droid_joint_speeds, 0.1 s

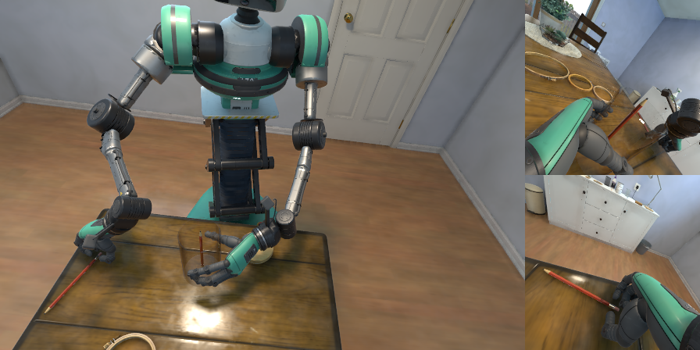R joints 43 42 -42 78 19 -108 140, 513 -428 2, 19 -12 -97, -50 -87 0, 13, tips 17 27 106, 17 67 108, 6 44 74, -10 40 66, -21 39 60. L joints 50 -2 -38 45 99 -44 -6, 581 -163 78, -33 -89 -31, -94 35 1, 96, tips 16 12 123, 21 -101 125, 4 -99 126, -12 -98 122, -27 -96 107. Torso joints 238. Camera 967 -151 688, -72 21 -67, 19 98 11

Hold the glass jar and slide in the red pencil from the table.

[-0.02, -0.02, -0.01, -0.05, -0.02, 0.05, 0.01, 0.86, 0.000, 0.000, 0.000, 0.000, 0.000, 0.000, 0.000, 0.000, 0.000, 0.000, 0.000, 0.000, 0.000, 0.000, 0.000, 0.00, 0.00, 0.00, 0.00, 0.00, 0.00, 0.00, 0.15, 0.000, 0.000, 0.000, 0.000, 0.000, 0.000, 0.000, 0.000, 0.000, 0.000, 0.000, 0.000, 0.000, 0.000, 0.000, 0.000]
